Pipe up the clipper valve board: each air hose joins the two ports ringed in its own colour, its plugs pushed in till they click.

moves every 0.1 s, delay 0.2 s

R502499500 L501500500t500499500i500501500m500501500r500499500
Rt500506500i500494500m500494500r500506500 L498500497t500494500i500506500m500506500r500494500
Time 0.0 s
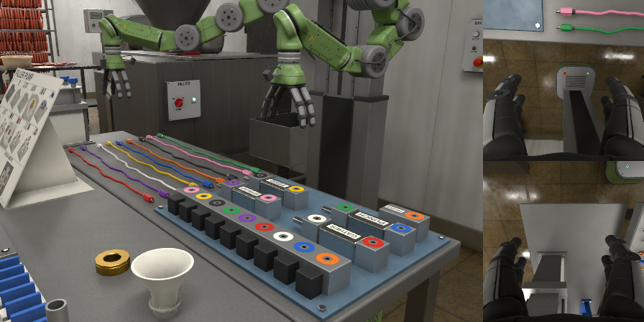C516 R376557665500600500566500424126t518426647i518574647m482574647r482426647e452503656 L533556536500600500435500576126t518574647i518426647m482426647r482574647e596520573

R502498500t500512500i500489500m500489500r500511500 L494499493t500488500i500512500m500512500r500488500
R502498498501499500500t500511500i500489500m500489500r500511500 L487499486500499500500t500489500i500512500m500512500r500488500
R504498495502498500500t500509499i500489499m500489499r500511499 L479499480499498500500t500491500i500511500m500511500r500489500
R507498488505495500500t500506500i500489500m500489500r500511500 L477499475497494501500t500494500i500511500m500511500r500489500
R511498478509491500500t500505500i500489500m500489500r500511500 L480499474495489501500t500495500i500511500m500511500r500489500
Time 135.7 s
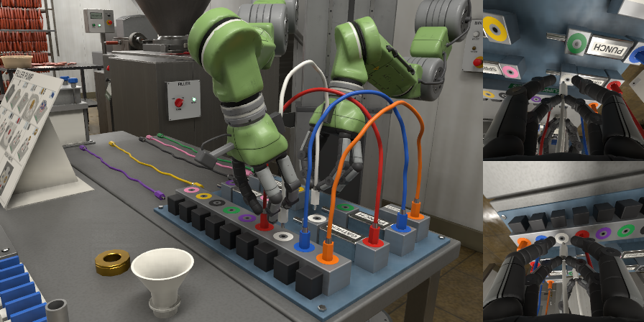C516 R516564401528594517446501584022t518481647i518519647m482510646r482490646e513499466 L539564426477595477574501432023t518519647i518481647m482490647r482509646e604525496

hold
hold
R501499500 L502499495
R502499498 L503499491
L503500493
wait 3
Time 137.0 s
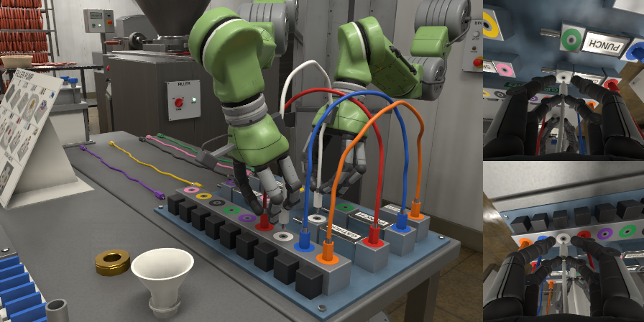C516 R516564400528594517446501584022t518481647i518519647m482510646r482491646e513498466 L540564423477595477574501432023t518519647i518481647m482490647r482509646e603524495

R501500501
R501501501 L500501501
R501502502 L500503501
R501503502 L500504501
R501504501 L501504501
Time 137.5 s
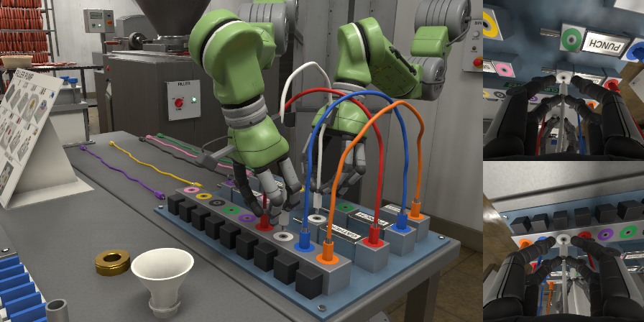C516 R516566400528594517446501584022t518481647i518519647m482510646r482490646e513498466 L539565423477595477574501432023t518519647i518481647m482490647r482509646e603524495

R501505501 L501504501
R501505501 L501505501
R501505502 L501506501
R501504501 L501505501
R501504501500500501500 L502505502
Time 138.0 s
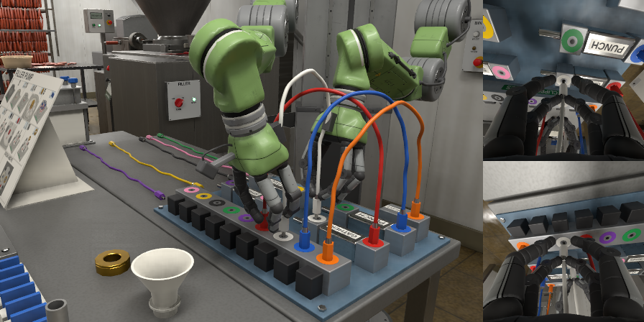C516 R516568400528594517446501584022t518481647i518519647m482510646r482490646e513499465 L539567423477594476574501432023t518519647i518481647m482490647r482509646e604525495

hold
R501503501
L501505500
hold
hold
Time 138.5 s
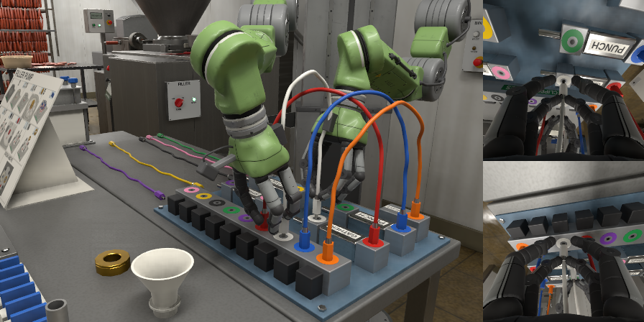C516 R516568400528595517446501584022t518481647i518519647m482510646r482491646e513499465 L539568423476594476574501432023t518519647i518481647m482490647r482509646e604525495

hold
hold
hold
hold
L501502501
L501499501
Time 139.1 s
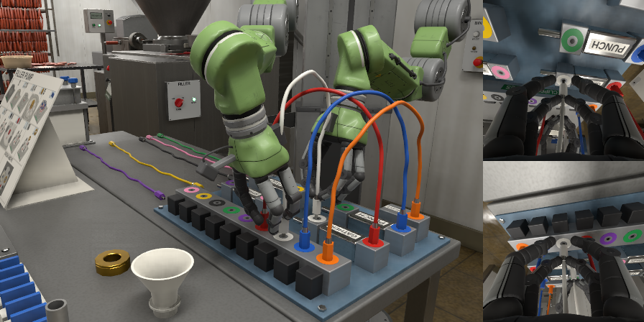C516 R516568400528595517446501584022t518481647i518519647m482510646r482491646e513499465 L539568423476594476574501432023t518519647i518481647m482490647r482509646e604525495

L501496501
L501493501
hold
hold
hold
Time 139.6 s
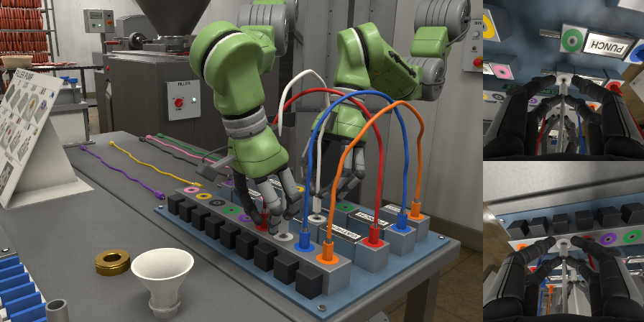C516 R516569400528595517446501584022t518481647i518519647m482510646r482491646e513499465 L539566423477594477574501432023t518519647i518481647m482490647r482509646e603525495

hold
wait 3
L501500501
L501501501
L501502501
L501503500
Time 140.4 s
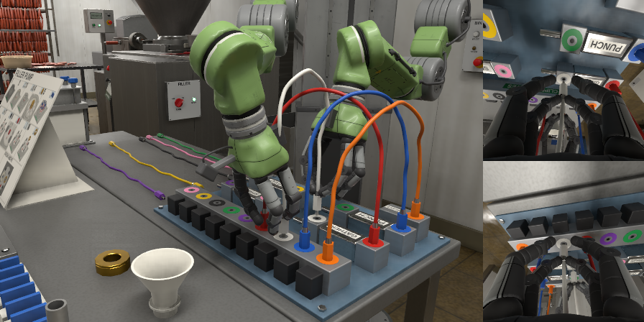C516 R516569400528595517446501584022t518481647i518519647m482510646r482491646e513499465 L540566424477595477574501432023t518519647i518481647m482490647r482509646e603525495

L501504500
L501505500
L501505501
L501504501
hold
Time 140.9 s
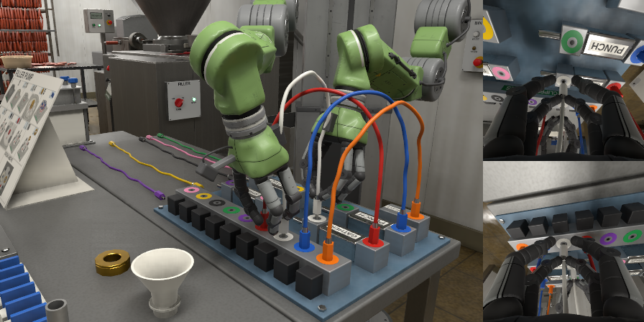C516 R516569400528595517446501584022t518481647i518519647m482510646r482491646e513499465 L540568423477594476574501432023t518519647i518481647m482490647r482509646e604525495

hold
hold
hold
R501503502 L502503501
L502504502
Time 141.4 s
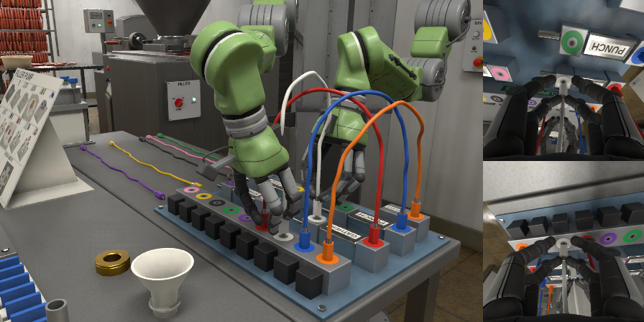C516 R516569400528595517446501584022t518481647i518519647m482510646r482491646e513499465 L540568423477594476574501432023t518519647i518481647m482490647r482509646e604525495

R501504502 L502507502
L502510502
L503514502
L503516502
L503518503
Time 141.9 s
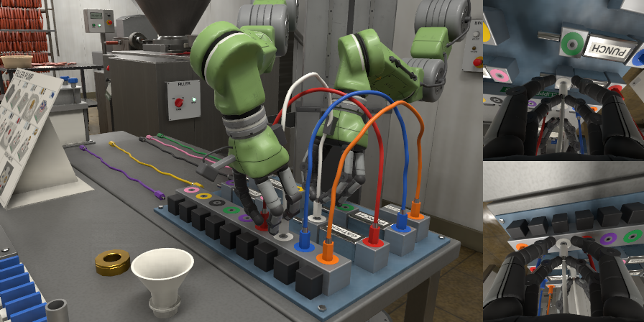C516 R516569400528595517446501584022t518481647i518519647m482510646r482490646e513499465 L540569424476594475574501432023t518519647i518481647m482490647r482509646e605526496

L503519503
hold
R500505501
R500508502 L502512502
R500511502 L502509502
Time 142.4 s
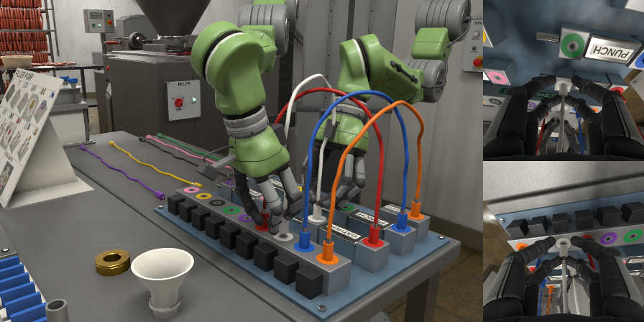C516 R516569400528595516446501584022t518481647i518519647m482510646r482490646e513499465 L540571424475593475574501432023t518519647i518481647m482490647r482509646e605526496

R500514502 L502504501
R501517504 L501500501
R502517504 L501499501
R501515505 L501498500
L501498500
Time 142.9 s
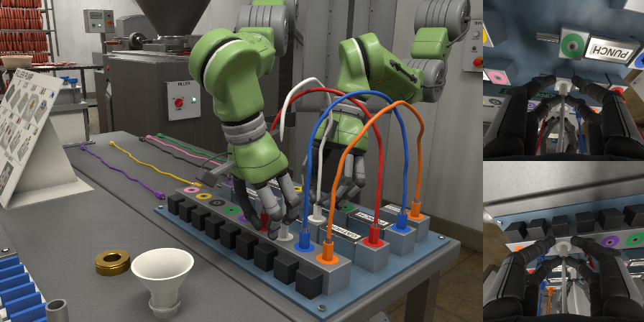C516 R516571400529594517446501584022t518481647i518519647m482510646r482490646e513499464 L540570424477594476574501432023t518519647i518481647m482490647r482509646e604526496

R501514504 L500498500
R501509504
R501505503
R501501502
R501498502
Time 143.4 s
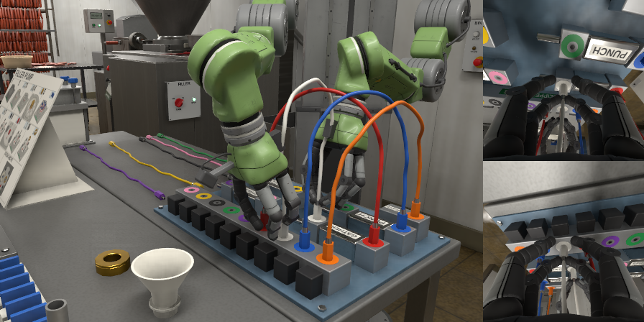C516 R516571400529594517446501584022t518481647i518519647m482510646r482490646e513499464 L540570424477595477574501432023t518519647i518481647m482490647r482509646e604526495

R501497502
hold
hold
Rt500502500i500498500m500479487r500520487 Lt500498500i500502500m500525484r500477485
R501498502m500511500r500490500 Lm500490499r500511500
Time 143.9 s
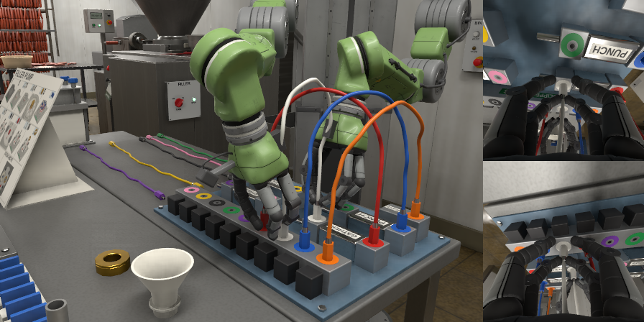C516 R516571400528595517446501584022t518481647i518519647m482509646r482490646e514500465 L540570424477595477574501432023t518519647i518481647m482490647r482509646e604526496

Rm500512500r500488500 L501499501t500498500i500502500m500488499r500512500
R501499501m500513501r500488501 L501499501m500487500r500513500
R501498501m500510501r500495501 L502499502m500494501r500506501
R500494501m500507501r500501501 L503495503m500501501r500499501
R498485500r500503500 L503486503m500504501r500496501
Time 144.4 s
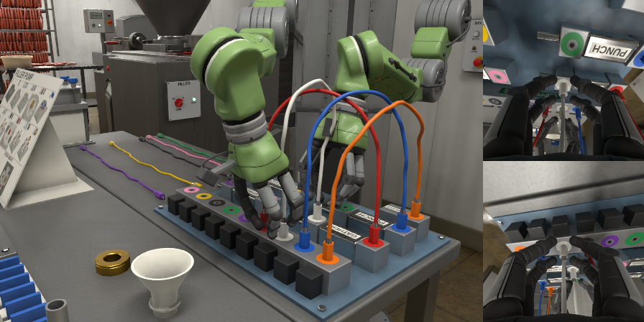C516 R516570400528595517446501584018t518483647i518517647m482519646r482479646e514500465 L540570424477595477574501432018t518517647i518483647m482479646r482521646e604526496

R496475500499500500500m500504501r500503500 L504476504
R496464500497500500500m500502501 L504465505m500502500
R497455502495500500500m500500501 L503456506
R498446502492500500500m500496500 L502448505
R499443504489500500500m500494500 L501444504
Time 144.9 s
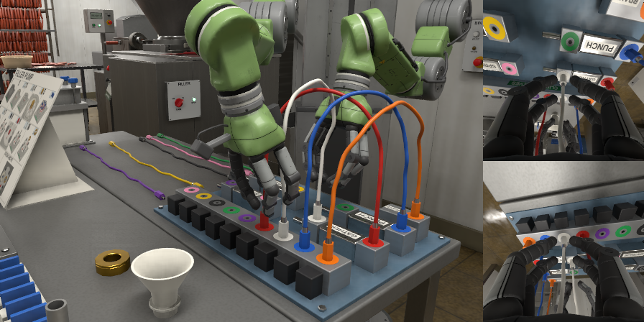C516 R514553399528596511447506584018t518483647i518517647m482523647r482483646e513497467 L541553426477594476574501432018t518517647i518483647m482483647r482517647e604523495

R500440504488500500500 L499441503499500500500
R500440504488500500500 L498441503
R500441504488500500500 L499443502
R500447504489499500500 L499448502
R501458503491499500500 L499458502
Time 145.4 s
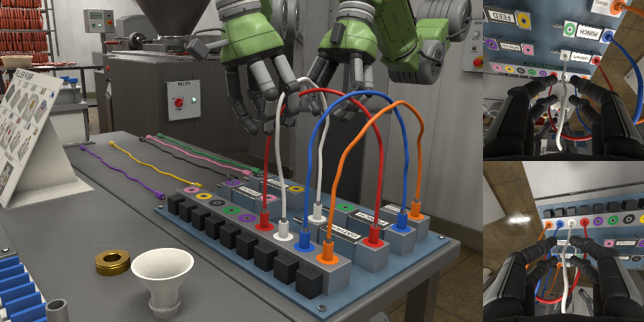C516 R513523400527596489447525581018t518483647i518517647m482517647r482483646e513491477 L541524426477594475574500432018t518517647i518483647m482483647r482517647e598512489

R501471502494500500500 L500471502
R501483502497500500500 L501484501
L501493501499501500500
hold
R501500501
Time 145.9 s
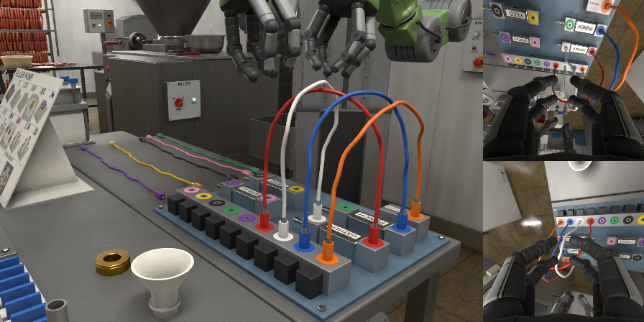C516 R513512400527594482447531579018t518483647i518517647m482517647r482483646e513487479 L540513427477594475573500432018t518517647i518483647m482483647r482517647e595503487

L502500501
hold
Le503492502
Re500501499 L502500501e504493503
R502499502
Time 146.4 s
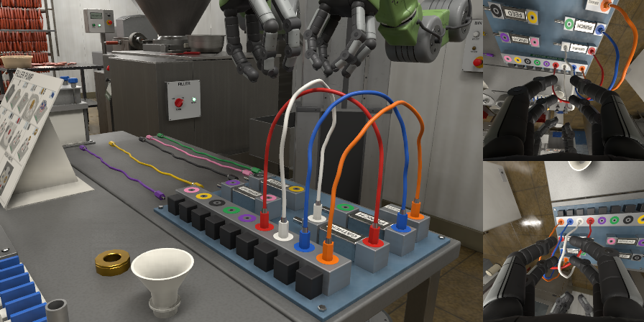C516 R513512400528594482447531579018t518483647i518517647m482517647r482483646e513487479 L540513427477594475573500432018t518517647i518483647m482483647r482517647e595503487

hold
hold
hold
hold
B496497494
B490491484
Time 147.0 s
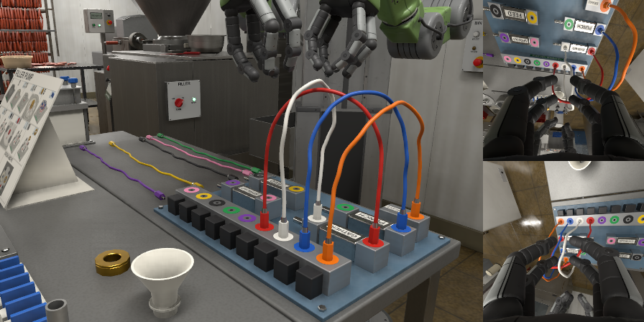C516 R513512401528594482447531579018t518483647i518517647m482517647r482483646e513487479 L541513427477594475573500432018t518517647i518483647m482483647r482517647e596501488

B482483471
B474477460
L495498507 B467471449
B461466440
B455462432
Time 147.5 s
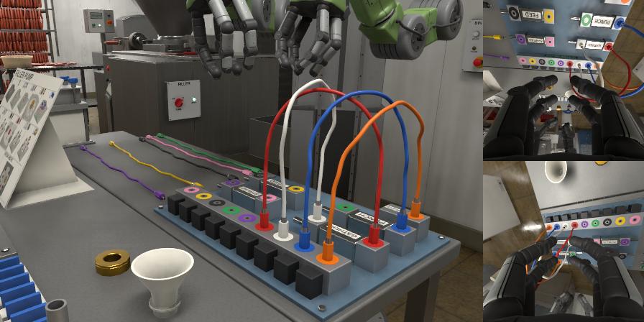C516 R486512423525595479458530585018t518483647i518517647m482517647r482483646e499487498 L516513446473594479563500423018t518517647i518483647m482483647r482517647e582501498

B451460427
R502499501 B448458422
B447456419
B446456418
B447457419
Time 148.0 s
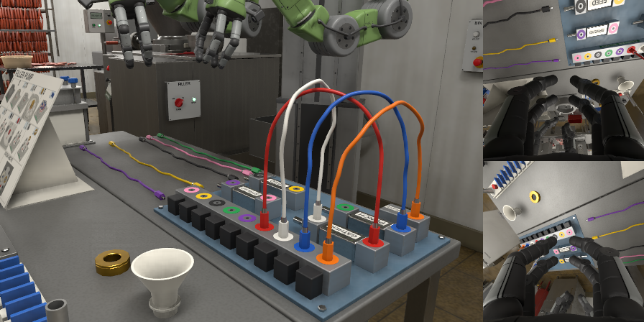C516 R439512482518594472483531594018t518483647i518517647m482517647r482483646e473487549 L474513495469594486540500408018t518517647i518483647m482483647r482517647e553501526

B448458422
B452460427
B457464434
B463468442
B469473452
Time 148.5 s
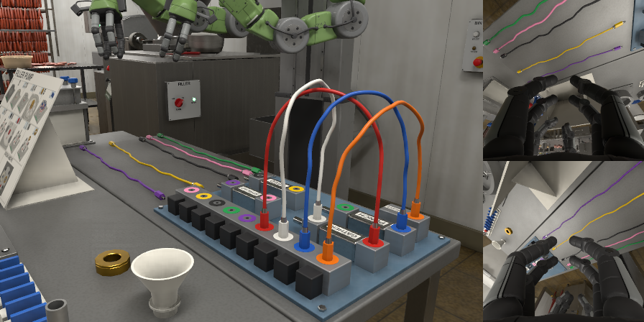C516 R413512543511594468506531595018t518483647i518517647m482517647r482483646e461487605 L450513547467594494516499401018t518517647i518483647m482483647r482517647e532501561

B475479462
B483485474
B491492485
hold
hold
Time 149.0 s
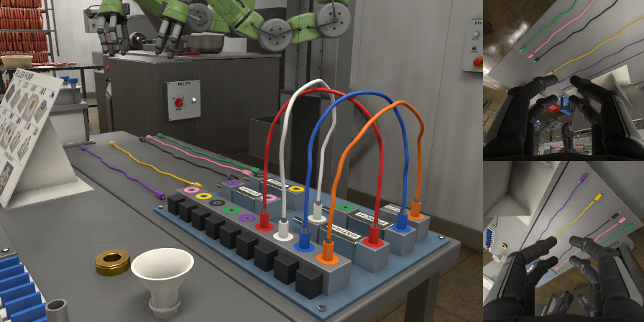C516 R406512576507594467517531593018t518483647i518517647m482517647r482483646e461487631 L444513575466594498504499400018t518517647i518483647m482483647r482517647e526501578

hold
hold
hold
hold
hold
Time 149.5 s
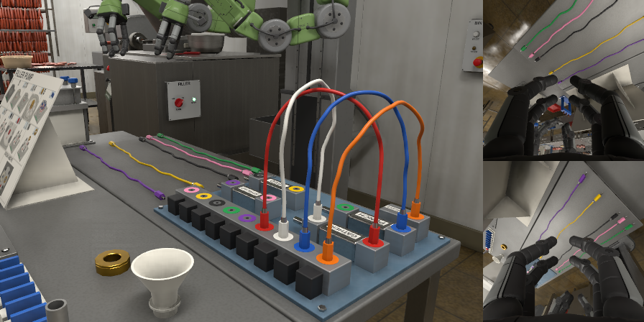C516 R406512575507594468518531594018t518483647i518517647m482517647r482483646e461487631 L444513574466594499504500400018t518517647i518483647m482483647r482517647e526501579

hold
hold
hold
R503502502502501502500 L506503496499502498500
R505506508504503505500 L512506493498504496500
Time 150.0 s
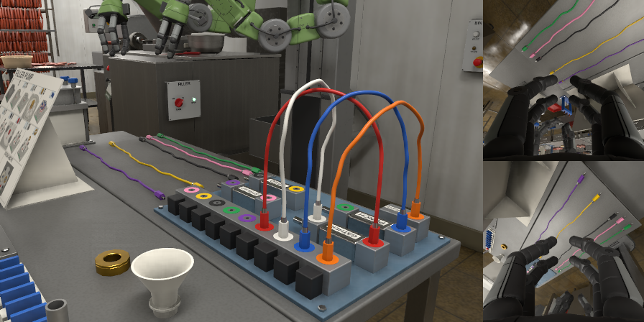C516 R406512575507594468518531594018t518483647i518517647m482517647r482483646e461487631 L444513575466594499504500400018t518517647i518483647m482483647r482517647e526501579

R509512514507507509500 L521512486497506493500
R513518518511509512500 L529518479495509490500
R515523521514511515500 L536524473494512487500
R516526522516512517500 L538526469494513485500
R516527523516513518500 L539528468493513484500
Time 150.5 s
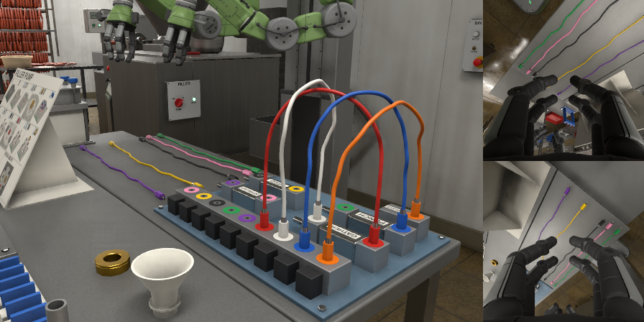C516 R409520583487598482525520595018t518483647i518517647m482517647r482483646e472495634 L455521566479598496490494401018t518517647i518483647m482483647r482517647e534500577

R515528523516514518500 L538528469493514484500
R515529524516514518500e533516514 L538529470493514484500e510497499
R515529524517513518500 L538528470493514484500
R516530523517513518500 L538528471493514485500
R516531523516513518500 L538529471493514485500
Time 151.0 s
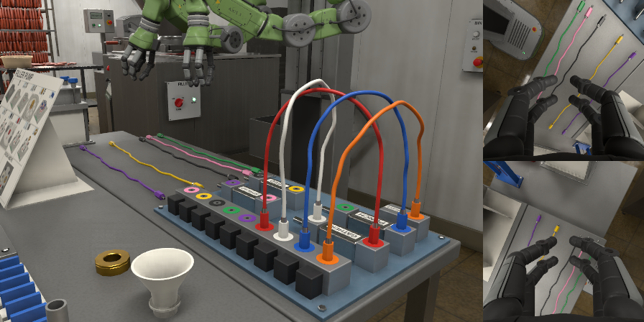C516 R416536598454586520545504589018t518483647i518517647m482517647r482483646e490506641 L478537548508599485460490409018t518517647i518483647m482483647r482517647e543498575

R515530522516513518500 L537529471492513485500
R515530522516513517500 L537529471492513484500
R515531522516513517500 L537529471493514484500
R514531522516513518500 L536529472493514485500
R513529520514512517500 L534526475493513486500
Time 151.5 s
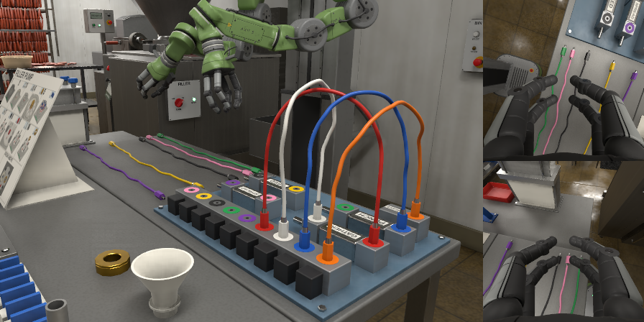C516 R423551610439558554565498576018t518483647i518517647m482517647r482483646e497513645 L498553532529591470437494423018t518517647i518483647m482483647r482517647e551502576

R512525518512510514500 L530523478494511488500
R509518514509508510500 L522517484495508491500
R506512509506505506500 L514511490497505494500
R503506504503503503500 L506504496
R501502502 L502501499
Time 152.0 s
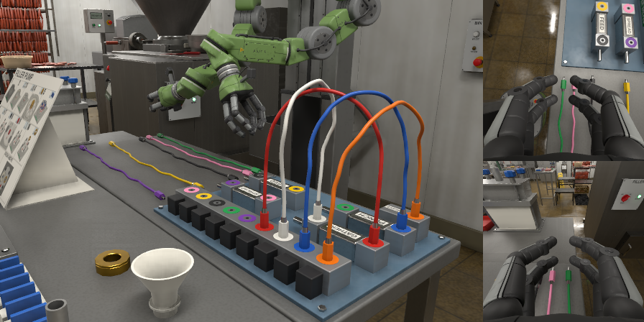C516 R428561618438534571575500566018t518483647i518517647m482517647r482483646e496517641 L510562523538582458425501433018t518517647i518483647m482483647r482517647e557507577

hold
hold
hold
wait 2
R500500501 L499499502
R499500502 L499499503
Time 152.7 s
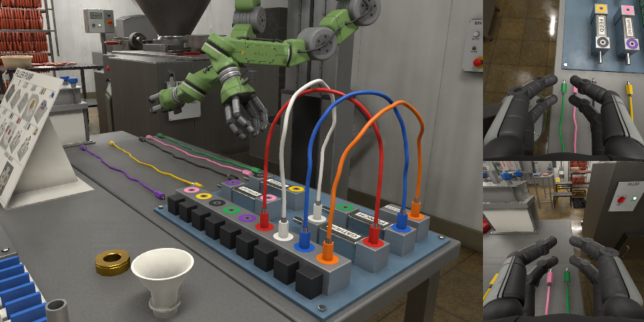C516 R428561618439534571576500565018t518483647i518517647m482517647r482483646e496517641 L510562523538582458425500433018t518517647i518483647m482483647r482517647e557507577

hold
hold
hold
R502506500 L501501499499501500500
R504516499 L502502498
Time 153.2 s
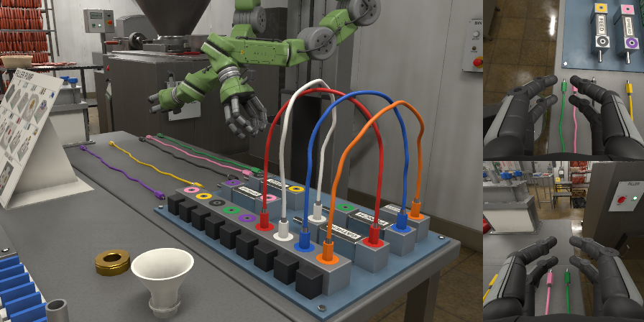C516 R427561618439534571576500565018t518483647i518517647m482517647r482483646e496517641 L509562523538582458425500433018t518517647i518483647m482483647r482517647e557507577

R506529499500501500500 L503503497500501500500
R506538499 L504504496500502500500
R506539499499502500500 L504505496
R506533499 L504504497500501500500
R504523499
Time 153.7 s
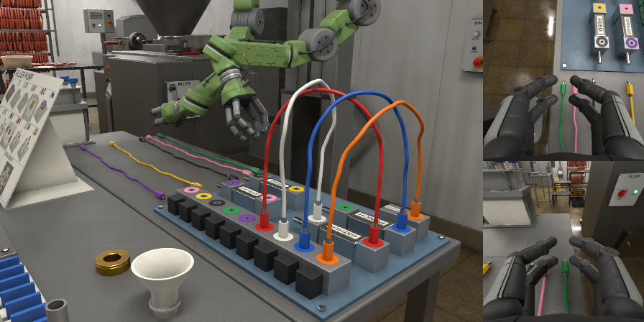C516 R430578617440533573577500563018t518483647i518517647m482517647r482483646e494521636 L510564521537582456424500435018t518517647i518483647m482483647r482517647e559508577

R502515501
R501508501
R501504501
R500501500
hold
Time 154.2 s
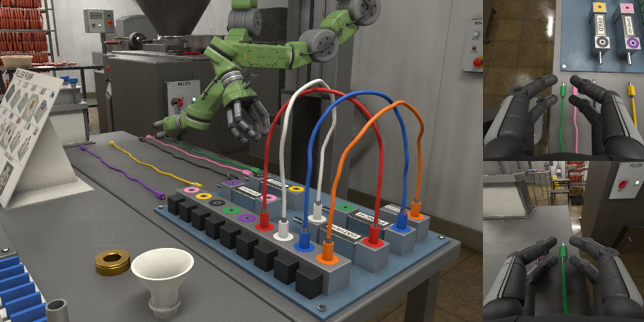C516 R430584617440534573577500564018t518483647i518517647m482517647r482483646e493523633 L511564521537582456423500436018t518517647i518483647m482483647r482517647e559508577

L501500500
hold
Rt500503500i500497500m500496499r500502500
Rt500505500i500495500m500494500r500504500
Rt500505500r500505500
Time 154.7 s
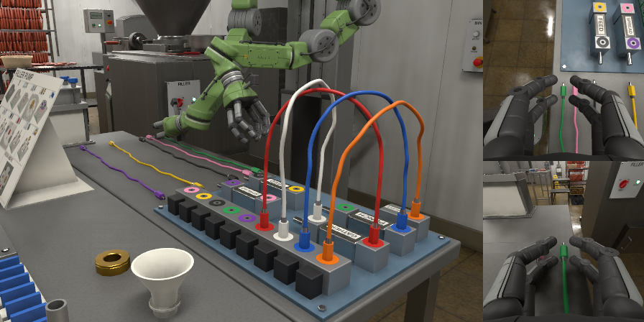C516 R430584617440534573577500564016t518484647i518516647m482517647r482484646e493523633 L511565521537582456423500436018t518517647i518483647m482483647r482517647e559509577

Rt500505500i500495500m500495500r500505500
Rt500505500i500495500m500494499r500505500
Rt500505500i500495500m500493499r500505500
Rt500505500i500495500r500505500
Rt500504500i500495500m500499500r500501500
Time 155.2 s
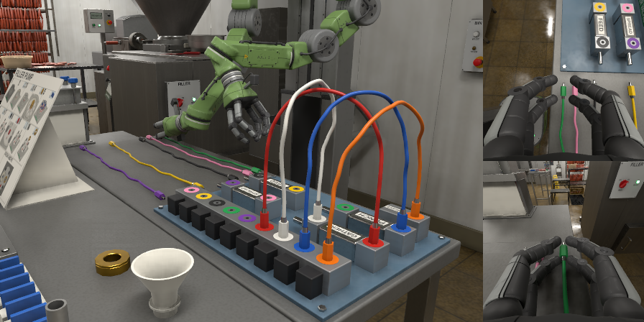C516 R430584617440534573577500564000t518492647i518509647m482511647r482489647e493523633 L511565521537582456423500436018t518517647i518483647m482483647r482517647e559509577

Rt500510495i500485493m500482492r500517492
Rt500525484i500465476m500462475r500537476
Rt500536471i500452455m500448454r500551455
Rt500538467i500450448m500446446r500553447
Rt500537468
Rm500446447
R500498501497500497500t500536470 L500501501499500500500
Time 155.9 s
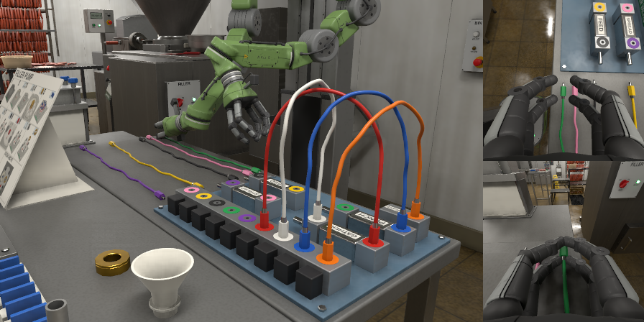C516 R430584617440534573577500564000t518497644i518506646m482510647r482491647e493523633 L511565521537582456423500436018t518517647i518483647m482483647r482517647e559509577

R500495501493500494500 L500503501499500499500
R500490502488500491500 L500506502498500498500
R499486503484500487500 L501508502497500498500
R499484504481500485500 L501510502497500498500
R498484503480500484500 L500510501497500498500
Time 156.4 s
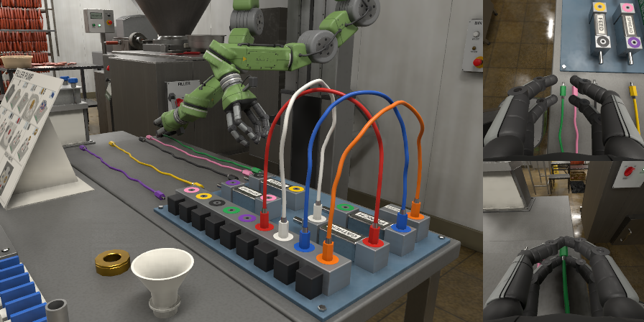C516 R430581617446553566577500563000t518498644i518506646m482510647r482491647e496522642 L511567521539580454424500435018t518517647i518483647m482483647r482517647e558510577

R498486502482500485500 L499511501495500496500
R499488501484500488500 L499513502493500494500
R500492501490500492500 L498514503488500491500
R500496501495501496500 L498515504484500487500
L497517505481500484500
